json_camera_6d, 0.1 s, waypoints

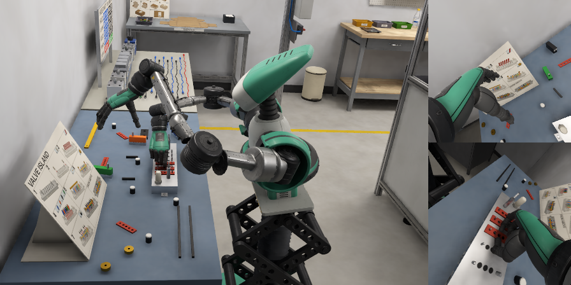R -200 89 1758, -1 88 48, 10 48 -87, 8, tips 18 31 107, 19 61 108, 6 45 63, -10 43 56, -22 42 51. L -311 -60 1440, -7 90 44, 99 2 11, 96, tips 15 12 123, 21 -106 124, 4 -106 125, -13 -107 122, -28 -104 102. Base. Camera 897, 7 -90 -44
{"right": {"position": [-0.200, 0.089, 1.758], "rotation": [0.995, -0.037, 0.094, 0.100, 0.476, -0.874], "gripper": 0.008, "thumb": [0.018, 0.031, 0.107], "index": [0.019, 0.061, 0.108], "middle": [0.006, 0.045, 0.063], "ring": [-0.010, 0.043, 0.056], "little": [-0.022, 0.042, 0.051]}, "left": {"position": [-0.311, -0.060, 1.440], "rotation": [-0.090, -0.441, 0.893, 0.994, 0.020, 0.110], "gripper": 0.096, "thumb": [0.015, 0.012, 0.123], "index": [0.021, -0.106, 0.124], "middle": [0.004, -0.106, 0.125], "ring": [-0.013, -0.107, 0.122], "little": [-0.028, -0.104, 0.102]}, "base": [0.000, 0.000, 0.000]}

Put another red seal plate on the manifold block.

{"right": {"position": [-0.200, 0.092, 1.759], "rotation": [0.995, -0.032, 0.093, 0.098, 0.475, -0.874], "gripper": 0.000, "thumb": [0.018, 0.037, 0.104], "index": [0.020, 0.053, 0.104], "middle": [0.006, 0.044, 0.063], "ring": [-0.010, 0.042, 0.056], "little": [-0.021, 0.042, 0.051]}, "left": {"position": [-0.311, -0.060, 1.440], "rotation": [-0.090, -0.442, 0.893, 0.994, 0.021, 0.111], "gripper": 0.096, "thumb": [0.015, 0.012, 0.123], "index": [0.021, -0.106, 0.124], "middle": [0.004, -0.106, 0.125], "ring": [-0.013, -0.107, 0.122], "little": [-0.028, -0.104, 0.102]}, "base": [0.000, 0.000, -0.001]}
